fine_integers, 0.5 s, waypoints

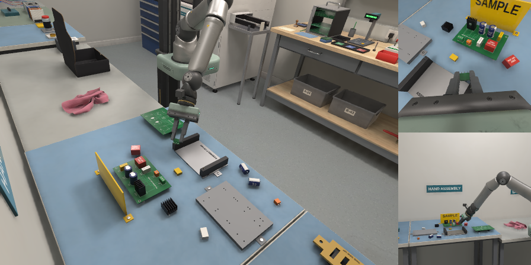R 581 -433 926, 41 -57 -72, -82 -58 0, 21. Base. Camera 1166 -855 1485, -60 54 -59, 63 78 7
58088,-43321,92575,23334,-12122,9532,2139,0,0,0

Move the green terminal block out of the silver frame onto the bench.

55204,-49426,87644,24504,-10274,10252,0,-2,-3,0
